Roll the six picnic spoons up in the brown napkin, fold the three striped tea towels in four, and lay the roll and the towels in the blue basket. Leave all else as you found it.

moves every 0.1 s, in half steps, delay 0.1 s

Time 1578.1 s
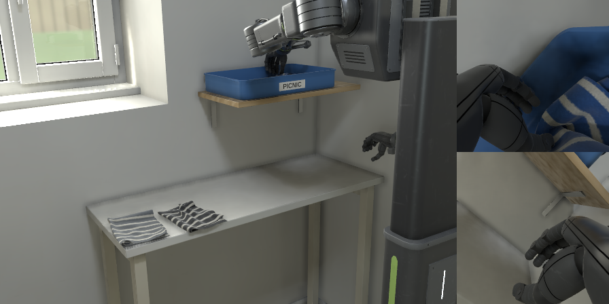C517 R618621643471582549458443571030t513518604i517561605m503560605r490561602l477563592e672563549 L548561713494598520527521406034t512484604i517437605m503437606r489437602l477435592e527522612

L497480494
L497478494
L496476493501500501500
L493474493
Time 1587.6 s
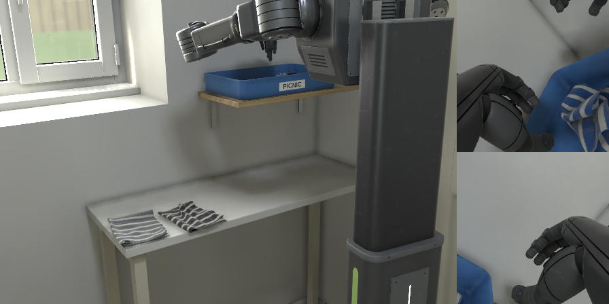C517 R577529698480574564478433571035t512516604i517563605m503563605r490563602l477565592e632567620 L540541688514590540472543414034t512484604i517437605m503437605r489436602l477435592e482522589

hold
hold
hold
hold
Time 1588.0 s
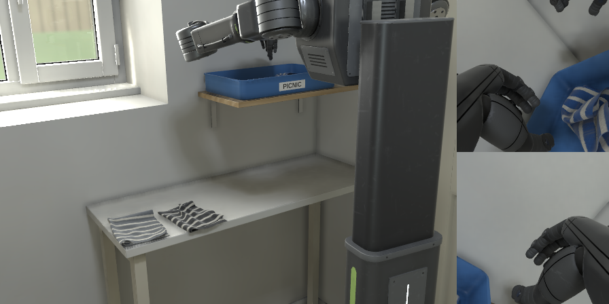C517 R578528697480574564478433571035t512516604i518563605m503563605r490563602l477565592e631567621 L541540687513590541472543414034t512484604i517437605m503437605r489436602l477435592e481522591

hold
hold
hold
hold
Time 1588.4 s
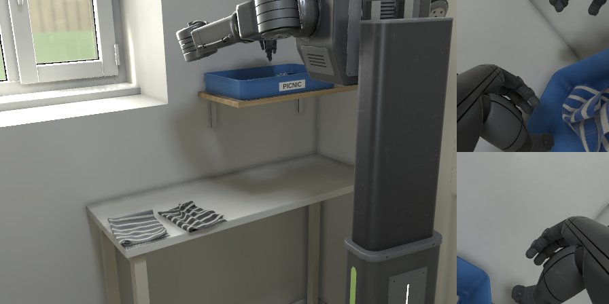C517 R577529698480574564478433571035t512516604i517563605m503563605r490563602l477565592e631567621 L540541688514590540472543414034t512484604i517437605m503437605r489436602l477435592e482522591

L502498496t500501500i500499500m500499500
L503502500500502500500
L507506504
L510508505500504500500
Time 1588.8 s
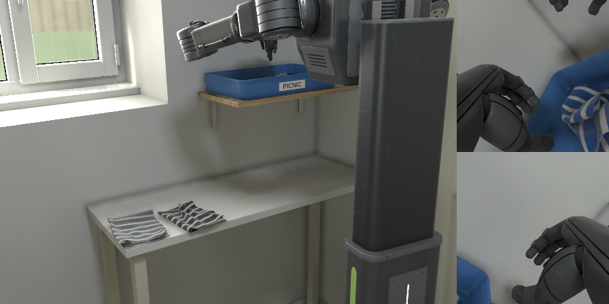C517 R577528698480574564478433571035t512516604i517563605m503563605r490563602l477565592e631567621 L541541688514590540471543414036t512485604i517436605m503436606r489436602l477435592e482522592

L511506503500504500500
L511506503500504500500
L508506503500504500500
L508506503l500499500
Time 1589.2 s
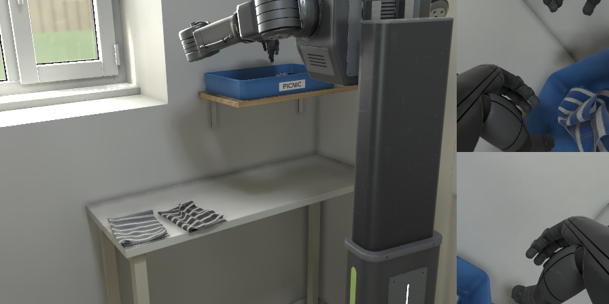C517 R577529698480574564478433571035t512516604i517563605m503563605r490563602l477565592e631567621 L542543690515591540469542415036t512485604i517436605m503436606r489436602l477435592e483522593

L508506503500504500500
L510508505500504500500
L510508505500504500500
L510508505500504500500
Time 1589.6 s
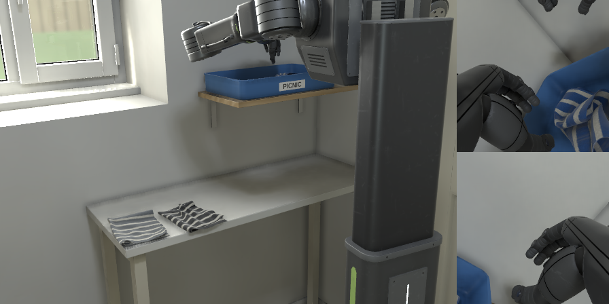C517 R577529698480574564478433571035t512516604i518563605m503563605r490563602l477565592e631567621 L544544691515591539467542416036t512485604i517436605m503436606r489436602l477434592e484522594

R500498497 L510506505500504500500
L510506505
L511506503503504500500
L508506503501504499500t500501500i500499500m500499500r500499500
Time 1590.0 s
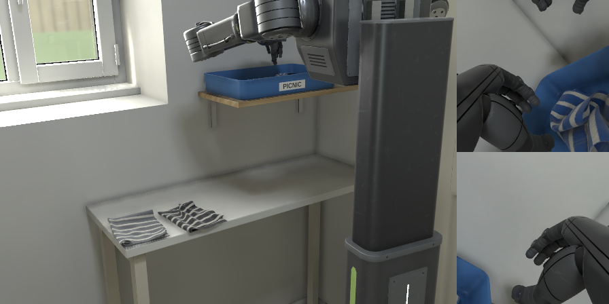C517 R577529698480574564478433571035t512516604i517563605m503563605r490563602l477565592e631567621 L546545692516591539465542416036t512485604i517436605m503436606r489436602l477434592e486523595

L508508503500504500500
L508508503500504500500
L510506505500504500500
L510506505500504500500
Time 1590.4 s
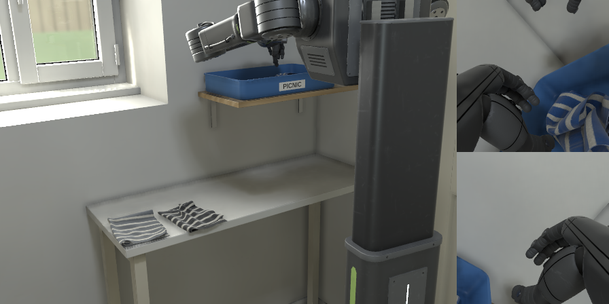C517 R577529698480574564478433571035t512516604i518563605m503563605r490563602l477565592e631567621 L547547693517590539463543417038t512486604i517435605m503435606r489435602l477434592e487523596

L510506505500504500500
L510508502500504500500
L508508503500504500500
L508508503501504501500
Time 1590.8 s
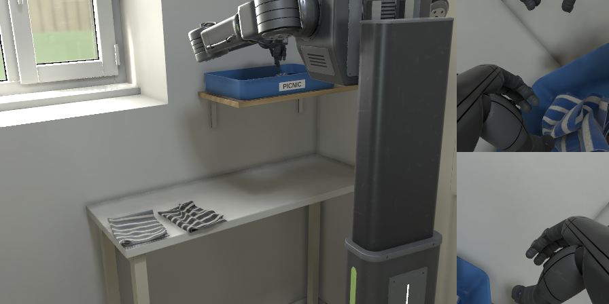C517 R577529698480574564478433571035t512516604i518563605m503563605r490563602l477565592e631567621 L549548695518591538461542418038t512486604i517435605m503435606r489435602l477434592e489523597

L508508503500504500500
L508508503500504500500
L510508502500504500500
L508508503
